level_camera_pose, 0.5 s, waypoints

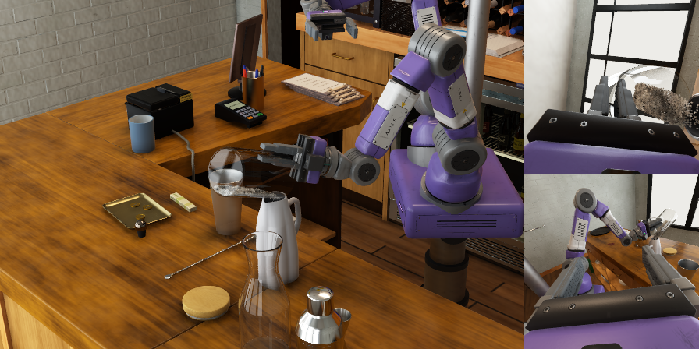R 177 575 2110, 18 7 -98, -98 -2 -18, 94. L -8 682 1578, -92 -29 -28, -23 94 -24, 14. Camera 983, -1 42 91, 100 2 0
R544644777518507402402498482094 L498671645408471472477594476014

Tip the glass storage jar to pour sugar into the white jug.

R544644778 L498670645409470473477594476000
